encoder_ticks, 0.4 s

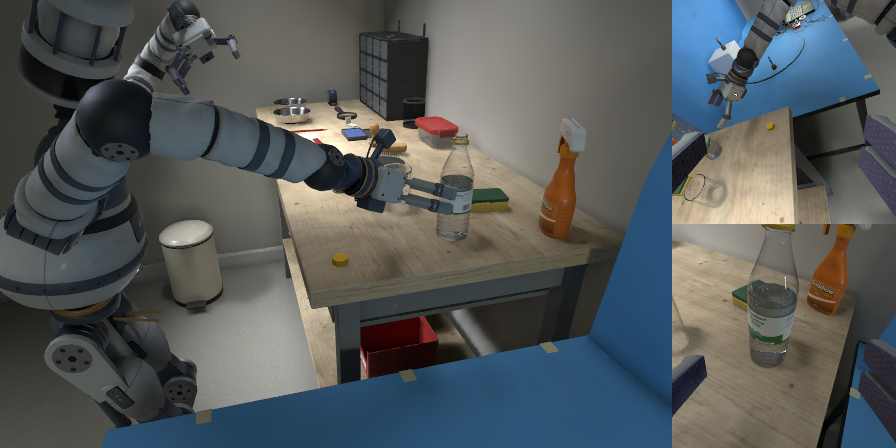R joints 152 36 21 92 90 -2 36, 621 -238 1028, 84 33 -43, 42 -90 12, 120. L joints 162 66 79 118 -26 -55 132, 270 81 1219, 20 -88 -44, -90 1 -43, 120. Torso joints 428. Camera 317 -929 1352, 18 87 -45, 98 -22 -3
3783,2453,2282,3097,3071,2025,2453,120,3893,2797,2942,3385,1750,1425,3551,120,428

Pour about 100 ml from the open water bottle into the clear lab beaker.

3754,2531,2457,3107,3145,2204,2385,120,3892,2796,2942,3385,1750,1425,3551,120,428
